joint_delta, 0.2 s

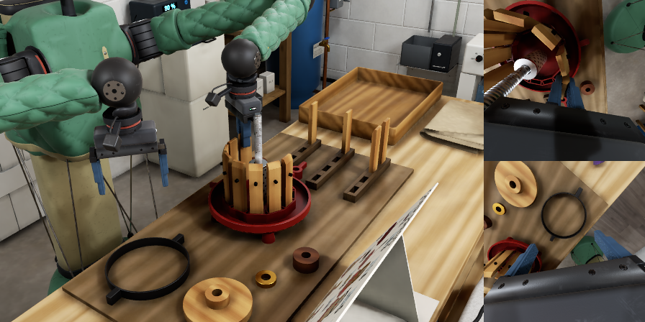R joints 107 55 -92 102 -78 99 -96, 767 -325 1095, 0 0 -100, -59 -81 0, 110. L joints 110 30 -101 103 107 -86 -42, 740 21 1042, 0 1 -100, -92 39 0, 11. Torso joints 572. Camera 1528 -812 1629, -60 63 -49, 73 68 -3

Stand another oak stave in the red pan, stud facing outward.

L496500499502497502502489
